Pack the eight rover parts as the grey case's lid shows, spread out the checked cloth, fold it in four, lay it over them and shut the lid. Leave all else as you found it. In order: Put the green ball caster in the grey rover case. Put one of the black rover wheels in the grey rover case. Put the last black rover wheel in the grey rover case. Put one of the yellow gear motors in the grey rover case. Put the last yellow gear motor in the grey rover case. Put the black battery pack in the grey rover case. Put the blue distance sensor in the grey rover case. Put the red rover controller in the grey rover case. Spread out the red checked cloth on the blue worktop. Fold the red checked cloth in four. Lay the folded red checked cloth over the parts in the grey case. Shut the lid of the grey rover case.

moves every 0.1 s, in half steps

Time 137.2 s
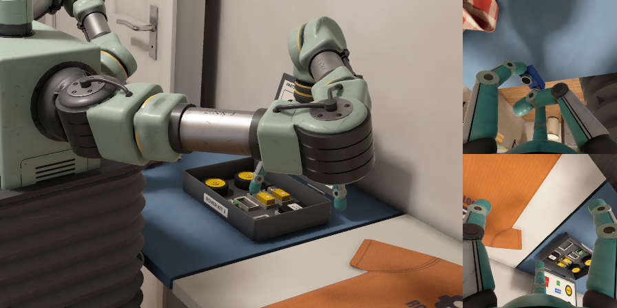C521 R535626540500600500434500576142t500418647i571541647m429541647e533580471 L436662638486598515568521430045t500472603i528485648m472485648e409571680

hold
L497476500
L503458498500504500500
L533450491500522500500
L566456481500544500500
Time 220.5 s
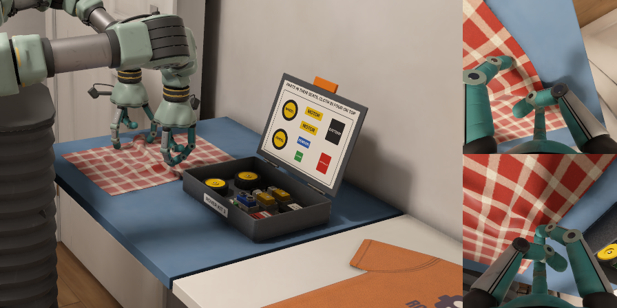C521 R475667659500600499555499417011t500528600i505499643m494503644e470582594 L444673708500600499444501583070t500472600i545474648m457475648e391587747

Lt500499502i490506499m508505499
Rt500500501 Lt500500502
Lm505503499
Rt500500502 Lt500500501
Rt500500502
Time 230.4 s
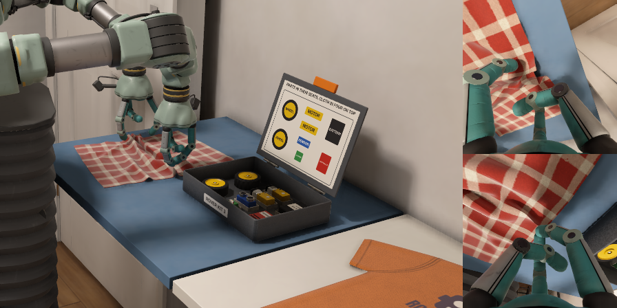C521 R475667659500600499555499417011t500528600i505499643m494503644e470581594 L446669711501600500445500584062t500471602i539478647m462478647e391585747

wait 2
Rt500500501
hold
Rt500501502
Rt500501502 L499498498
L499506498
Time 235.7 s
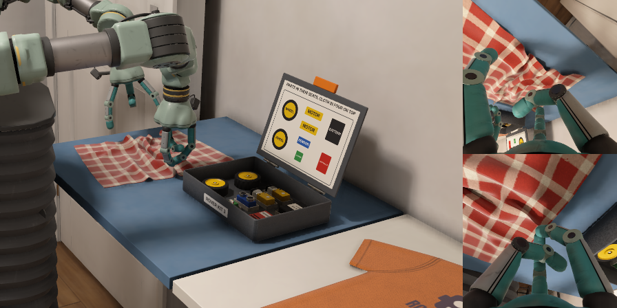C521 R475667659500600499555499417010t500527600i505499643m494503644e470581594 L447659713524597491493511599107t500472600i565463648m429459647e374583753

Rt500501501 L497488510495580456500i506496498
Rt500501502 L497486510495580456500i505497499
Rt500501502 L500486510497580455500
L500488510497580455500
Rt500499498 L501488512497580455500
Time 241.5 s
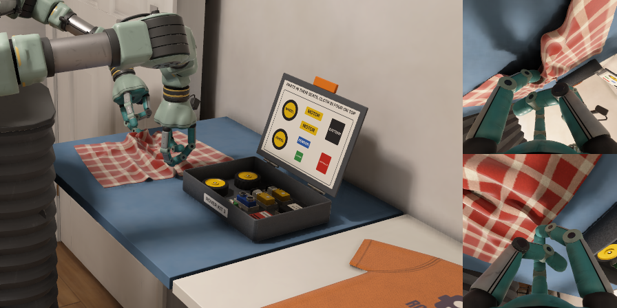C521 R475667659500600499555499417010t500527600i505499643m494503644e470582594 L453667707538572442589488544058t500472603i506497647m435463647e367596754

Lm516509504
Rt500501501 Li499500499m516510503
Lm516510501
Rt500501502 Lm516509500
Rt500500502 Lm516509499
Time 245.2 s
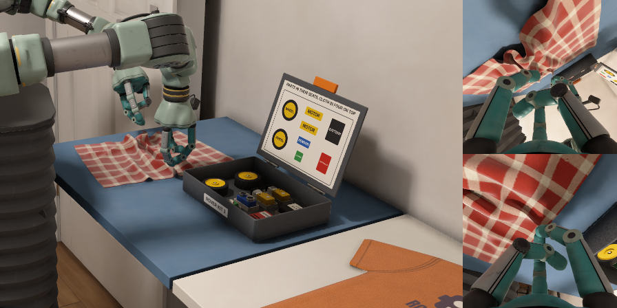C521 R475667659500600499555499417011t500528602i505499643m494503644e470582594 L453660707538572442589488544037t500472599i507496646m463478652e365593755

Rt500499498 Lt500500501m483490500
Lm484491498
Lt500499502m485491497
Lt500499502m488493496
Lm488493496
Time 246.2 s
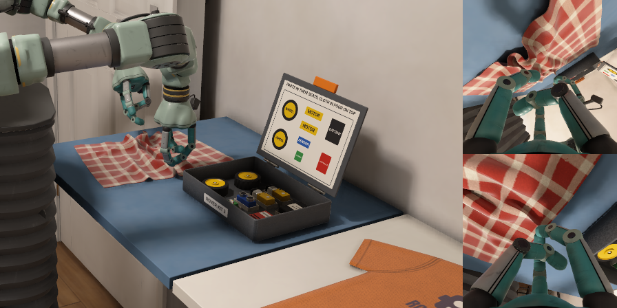C521 R475667659500600499555499417011t500528602i505499643m494503644e470582594 L451661710535572441591487539059t500472603i507496646m434462647e365594755

L471524549503534498500
L475536541503526498500
L482548526502518499500
L491552512
Rt500500501 L497548500
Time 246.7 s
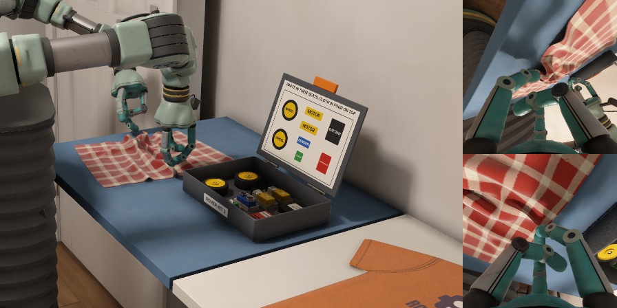C521 R475667659500600499555499417010t500527600i505499643m494503644e470582594 L448668716527573437596486525059t500472603i507496646m434462647e366597754

Rt500501501 L504534492
Rt500501502 L509518486
Rt500501502 L513506481e522500496
L512500479
Rt500499498 L508498484
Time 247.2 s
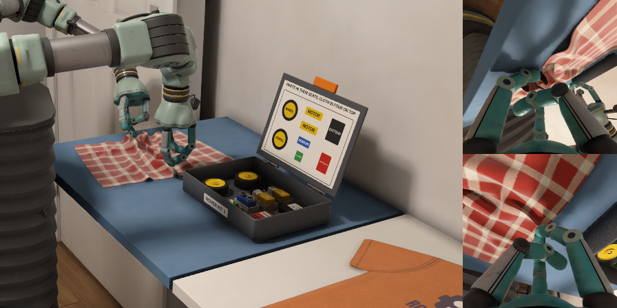C521 R475667659500600499555499417011t500529602i505499643m494503644e470582594 L450672714527573437596486525059t500472603i507496646m434462647e369598754

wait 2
Li500499501
hold
Li500499502
Rt500501501 L499496496
Rt500501502 L503496490i500499501
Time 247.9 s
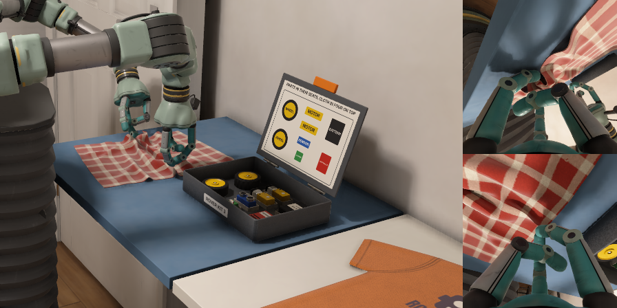C521 R475667659500600499555499417010t500528600i505499643m494503644e470582594 L450672713527573437596486525059t500472603i507496648m434462647e370598754

Rt500501502 L507498482i500500499
L511498477i501500498
Rt500499498 L513498473503498500500
L513496473i501500500
L513496471
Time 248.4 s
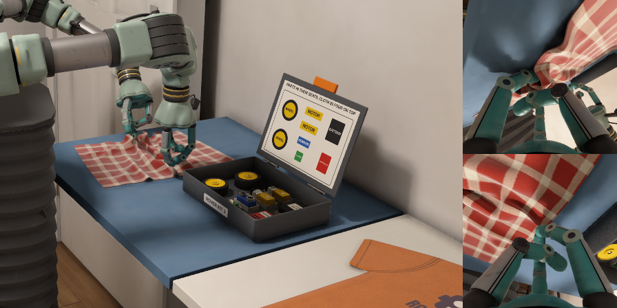C521 R475667659500600499555499417010t500528600i505499643m494503644e470582594 L452672710527574438596486525059t500472603i507496646m434462647e372598753

L515496469500500500500i502500502
L515498469
Rt500500501 L507496470i501501502
Rt500501501 L497496470i500501501
Rt500501502 L487492472i499500500
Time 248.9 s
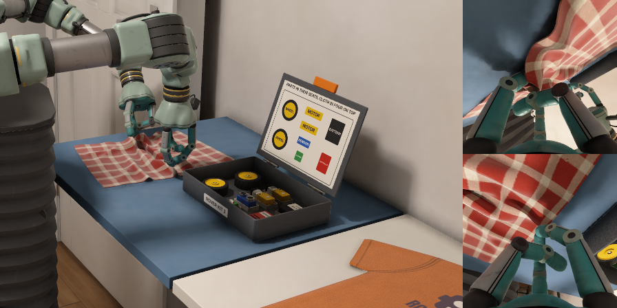C521 R475667659500600499555499417010t500528601i505499643m494503644e470582594 L454672704527573438596486525059t500472603i507497648m434462647e375598753

Rt500501502 L482488476i499499499
L483478480i499498498
Rt500499498 L485470486i500499499
L490464490
L491464492
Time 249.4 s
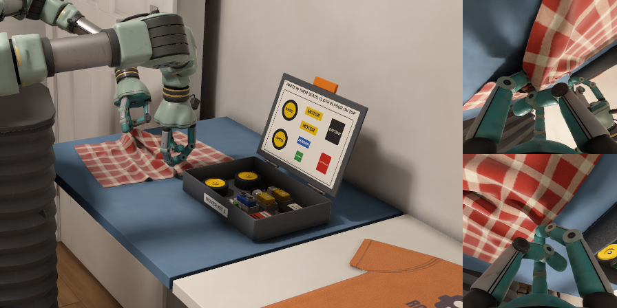C521 R475667659500600499555499417010t500528600i505499643m494503644e470582594 L451668702527573438596486525059t500472603i506496646m434462647e372597753

L495470494
hold
Rt500500501
Rt500501501
Rt500501502
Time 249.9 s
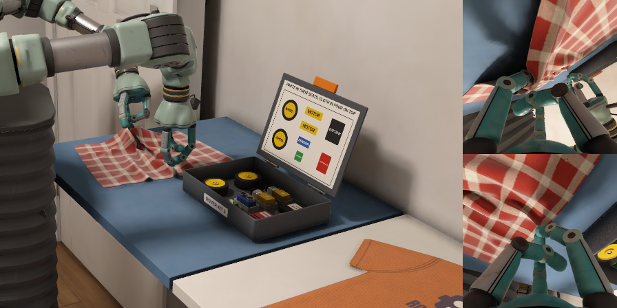C521 R475667659500600499555499417010t500528601i505499643m494503644e470582594 L451666701527573438596486525059t500472603i506496646m434462647e371595753

Rt500501502
Li497502498m505503500
Rt500499498 Lm516509504
Lm516509503
Li499501499m516509502
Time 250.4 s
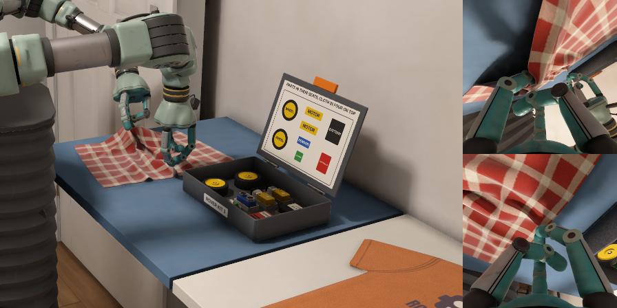C521 R475667659500600499555499417010t500528600i505499643m494503644e470582594 L451666701527573438596486525046t500472603i504497645m448470650e371595753

Lm516509501
Lm516509500
Lm516509499
Rt500501501 Lm515509498
Rt500501502 Lm513508498
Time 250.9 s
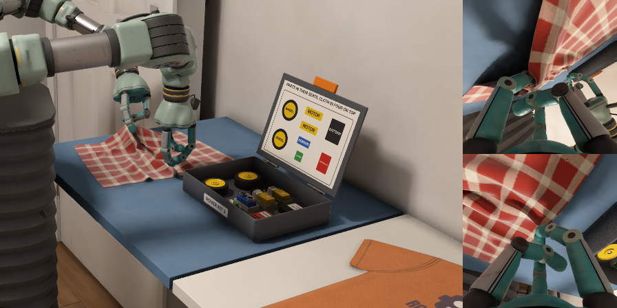C521 R475667659500600499555499417010t500528600i505499643m494503644e470582594 L451666701527573438596486525029t500472603i504498644m470483649e371595753

Rt500501502 Lm512507499
Lm511506499
Rt500499498 Lm511506498
Lm511506497
Lm511507497
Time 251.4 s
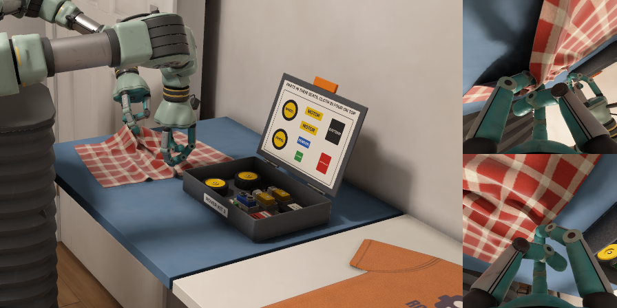C521 R475667659500600499555499417010t500528600i505499643m494503644e470582594 L451666701527573438596486525016t500472603i504498644m486492646e371595753

Lm511506496
Lm511506496
Rt500500501 Lt500500498m510505496
Rt500501501 Lt500501497
Rt500501502 Lm507504496
Rt500501502i504506504m495504502
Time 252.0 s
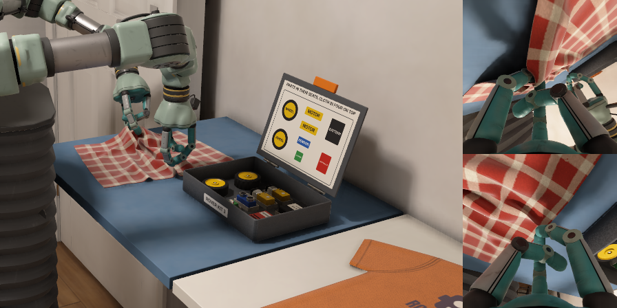C521 R475667659500600499555499417011t500528601i505499643m494503644e470582594 L451666701527573438596486525013t500472600i508500645m493496645e371595753

Ri506507500m493504499
Rt500499498i507508501m491505501 Lt500500501
Ri508506502m490506502
Ri512507504m488507504 Lt500499502
Ri512507504m488507503 Lt500499502
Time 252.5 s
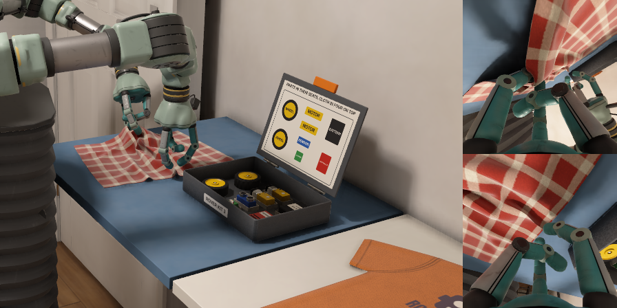C521 R475667659500600499555499417027t500527600i514508646m482510647e470582594 L451666701527573438596486525013t500472601i508500645m493496645e371595753

Ri511507502m489507501
Ri511506502m489506501 Lt500500498
Rt500501501i511506501m489506500 Lt500501497
Rt500501502i511506500m489506500 Lt500501498
Rt500501502i510506499m489506499
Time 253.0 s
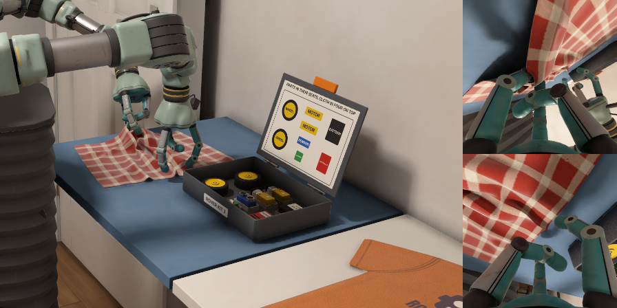C521 R475667659500600499555499417053t500528601i531517649m466520648e470582594 L451666701527573438596486525013t500472600i508500645m493496645e371595753

Rt500500502i511506499m489507499
Rt500500501i511507499m489507498 Lt500500501
Ri512507499m492505499
Lt500499502
hold
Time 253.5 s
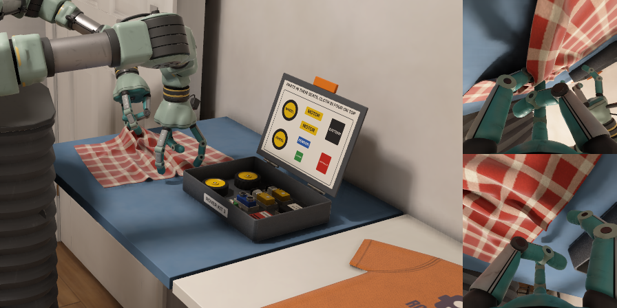C521 R475667659500600499555499417075t500528603i546527647m452528647e470582594 L451666701527573438596486525013t500472601i508500645m494496645e371595753

hold
Lt500500498
Lt500501498
Lt500501498
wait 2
Lt500500501
hold
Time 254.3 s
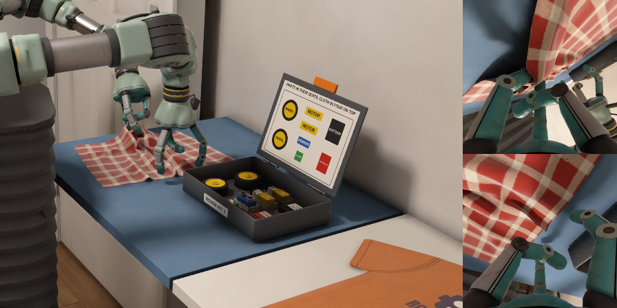C521 R475667659500600499555499417077t500528603i548528647m452528647e470582594 L451666701527573438596486525013t500472600i508500645m494497644e371595753

Lt500499502
Lt500499502
hold
Lt500501498
hold
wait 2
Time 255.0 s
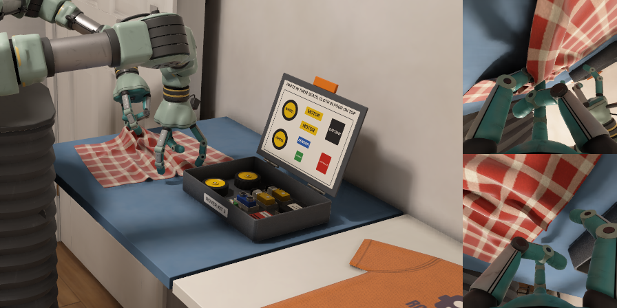C521 R475667659500600499555499417077t500528603i548528647m452528647e470582594 L451666701527573438596486525012t500473600i508500645m494497644e371595753

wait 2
Lt500499501
Lt500499502
Lt500499502
hold
Lt500500498
Lt500501498
hold
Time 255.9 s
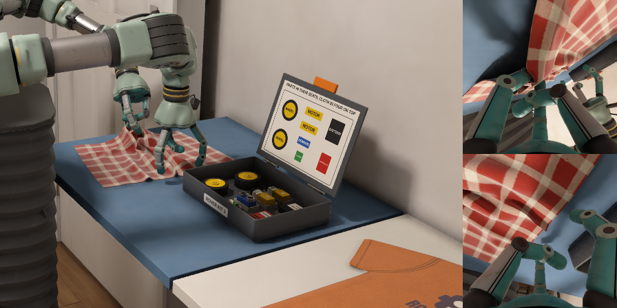C521 R475667659500600499555499417077t500528602i548528647m452528647e470582594 L451666701527573438596486525012t500472600i508500645m494497644e371595753

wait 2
Lt500500501
hold
Lt500499502
Lt500499502
hold
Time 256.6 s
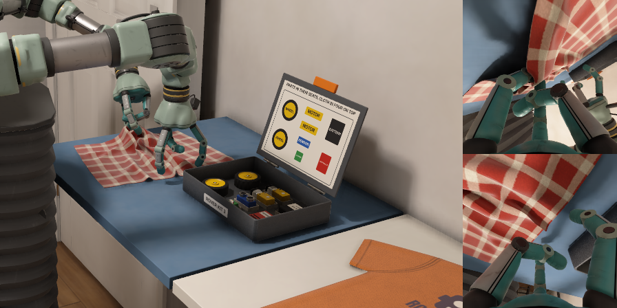C521 R475667659500600499555499417077t500528602i548528647m452528647e470582594 L451666701527573438596486525013t500472602i508500645m494497644e371595753

Lt500500498
Lt500501497
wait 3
Lt500500501
hold
Lt500499502
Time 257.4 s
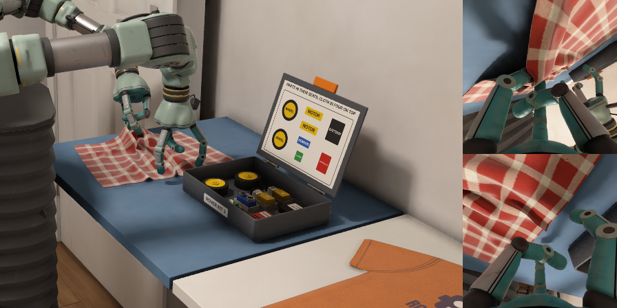C521 R475667659500600499555499417077t500528602i548528647m452528647e470582594 L451666701527573438596486525012t500472600i508499645m494497644e371595753

Lt500499502
hold
Lt500500498
hold
Lt500501498
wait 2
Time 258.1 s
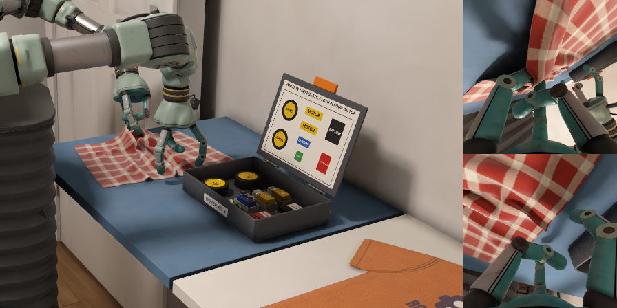C521 R475667659500600499555499417077t500528602i548528647m452528647e470582594 L451666701527573438596486525012t500472599i508499645m494497644e371595753

Lt500500501
hold
Lt500499502
R498498501502502499500 Lt500499502
R493502510502506499500
R487508522500512500500 Lt500501498
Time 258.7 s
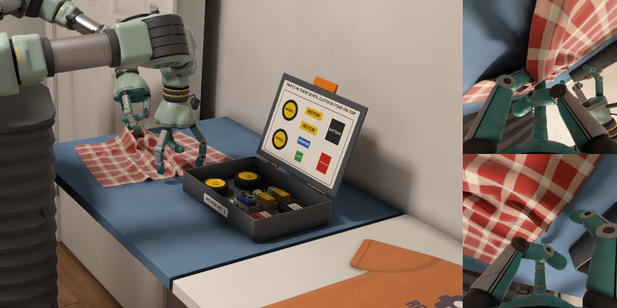C521 R475668660500600500554500416077t500528602i548528647m452528647e469582594 L451666701527573438596486525013t500471602i508499645m494497644e371595753

R482514533500516500500
R481516534500516500500
R483518527500514500500
R489518516
R495518506 Lt500500501
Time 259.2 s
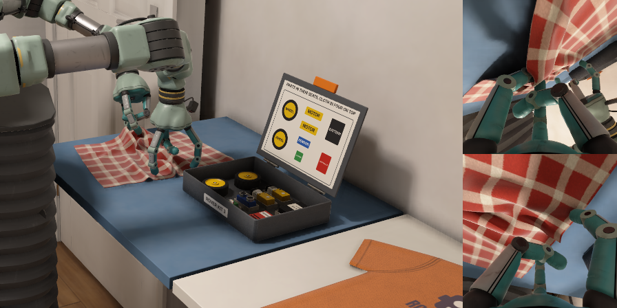C521 R472671666500600499547499412077t500528603i548528647m452528647e467585600 L451666701527573438596486525012t500473600i508499645m494497644e371595753

R498516501
Lt500499502
Lt500499502
hold
Lt500500498
Lt500501497
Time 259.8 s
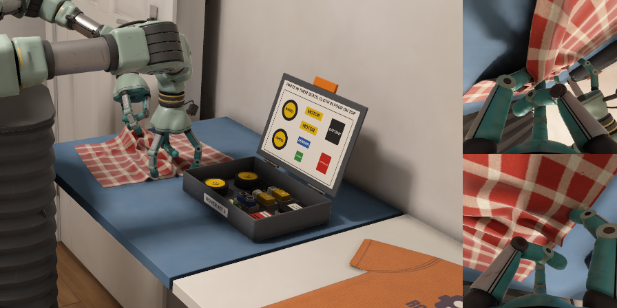C521 R472673666500600499546499411077t500528602i548528647m452528647e467587601 L451666701527573438596486525013t500472602i508499645m494497644e371595753

Lt500501498
hold
hold
Ri488493500m513492500 Lt500500501
Ri486492500m514492500
Ri486492500m514492500 Lt500499502
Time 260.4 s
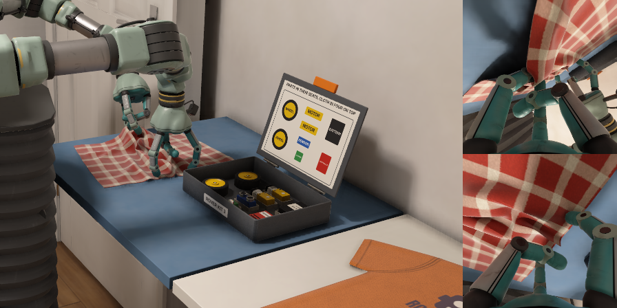C521 R473673666500600499546499411066t500528602i541524647m460524647e467587601 L451666701527573438596486525012t500472600i508499645m494497644e371595753

Ri488493500m512493500 Lt500499502
R496500498i490494500m509494500
Lt500500498
Lt500501497
Lt500501498
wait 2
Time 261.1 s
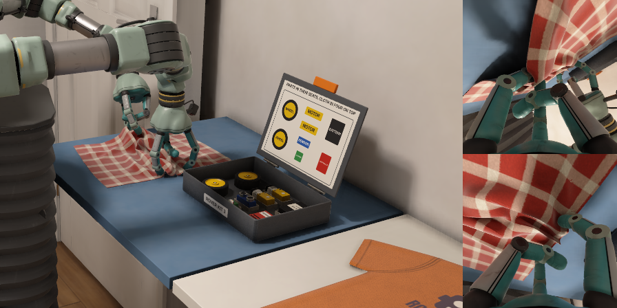C521 R473673666501600499546499411053t500528602i533519647m468518647e467586601 L451666701527573438596486525012t500472600i508499645m494497644e371595753

Lt500500501
hold
Lt500499502
R498494497 Lt500499502
R498480494
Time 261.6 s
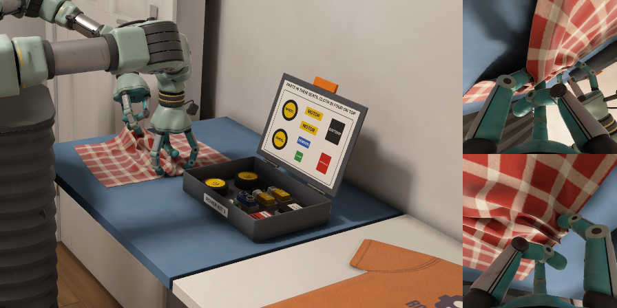C521 R472673666500600499546499411052t500528602i532519647m469518647e467586601 L451666701527573438596486525013t500472602i508499645m494497644e371595753

R502470486 Lt500501498
R509468476
R513474471
R509484476
hold
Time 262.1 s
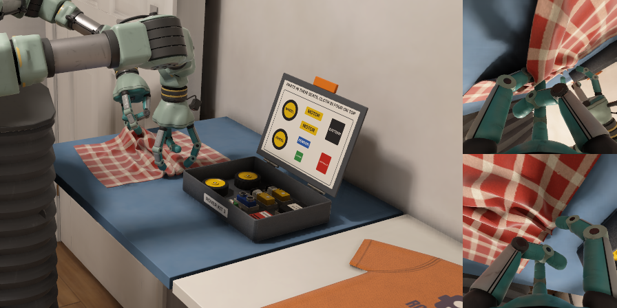C521 R474669662500600500546500411049t500528603i530517647m470517647e468583597 L451666701527573438596486525012t500473600i508499645m494497644e371595753

hold
Lt500499501
Lt500499502
Lt500499502
Ri490494500m510495500
Lt500501498
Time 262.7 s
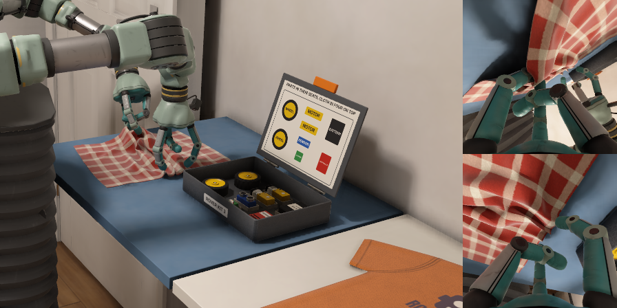C521 R474668662500600499546499411047t500528602i528517647m472516647e469583597 L451666701527573438596486525013t500472602i508499645m494497644e371595753

hold
hold
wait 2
Lt500500501
Lt500499501
Lt500499502
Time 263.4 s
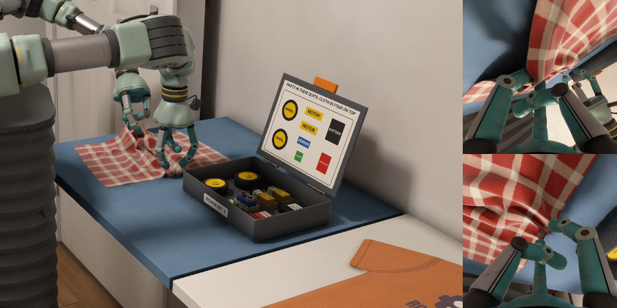C521 R474668662500600499546499411034t500528602i520512647m480512647e469583597 L451666701527573438596486525012t500472600i508499645m494497644e371595753

Lt500499502
hold
Lt500501498
hold
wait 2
Ri495497500m505497500
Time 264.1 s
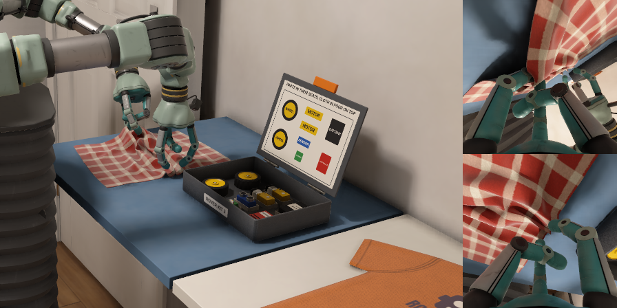C521 R474668662500600499546499411034t500528602i520512647m480512647e469583597 L451666701527573438596486525012t500473600i508499645m494497644e371595753

hold
Lt500499501
Lt500499502
Lt500499502
hold
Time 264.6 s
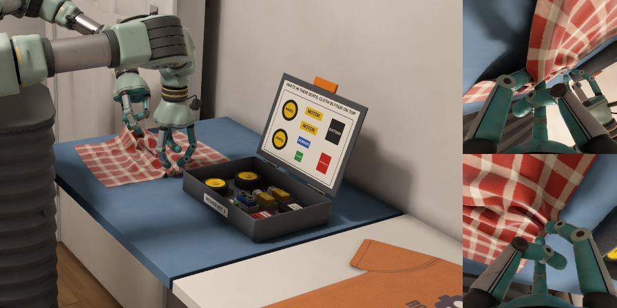C521 R474668662500600499546499411026t500528602i515509647m485509647e469583597 L451666701527573438596486525013t500472602i508499645m494497644e371595753

Lt500501498
hold
hold
hold
R499504496
R499512496 Lt500499501
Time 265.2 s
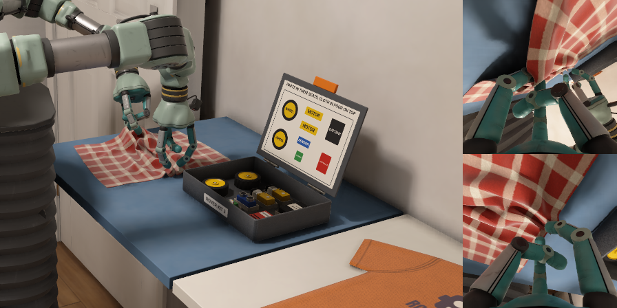C521 R474669662500600499546499411026t500528602i515509647m485509647e469583597 L451666701527573438596486525012t500473600i508499645m494497644e371595753

R500516493
R500518493 Lt500499502
R498518494 Lt500500502
R498516494
Lt500501498
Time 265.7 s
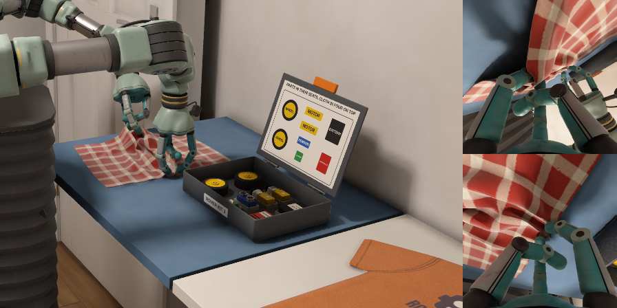C521 R474672661500600499546499411026t500528603i515509647m485509647e469585597 L451666701527573438596486525012t500472602i508499645m494497644e371595753

hold
hold
hold
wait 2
Ri493496500m507496500 Lt500499501
Ri488494496m511494496 Lt500499502
